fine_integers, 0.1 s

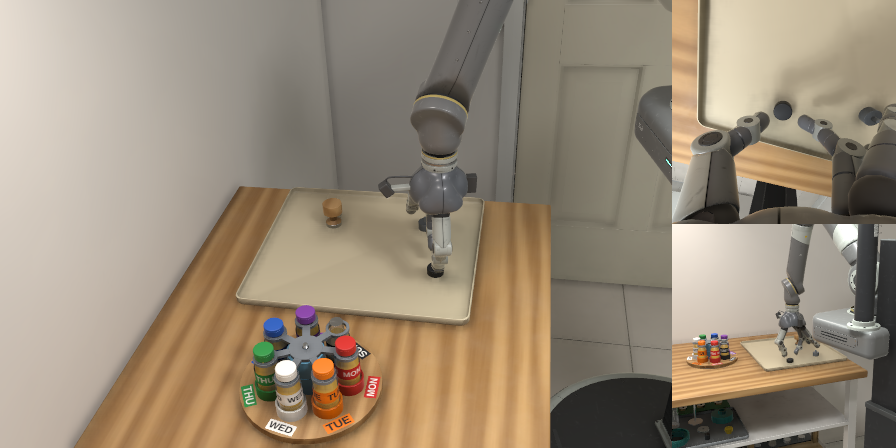R 510 -13 55, 3 2 -100, 1 -100 -2, 38, tips 0 -32 176, 30 125 157, 0 29 178, -30 123 158. Camera 649 1055 864, 3 -82 -57, -100 2 -8
50991,-1298,5532,-31216,-201,-539,3817,0,-3199,17592,3034,12473,15691,0,2949,17800,-3035,12343,15820

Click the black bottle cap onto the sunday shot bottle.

51040,-1338,4484,-31297,-63,-476,2952,0,-2698,17592,3034,12377,15749,0,2448,17799,-3034,12541,15684
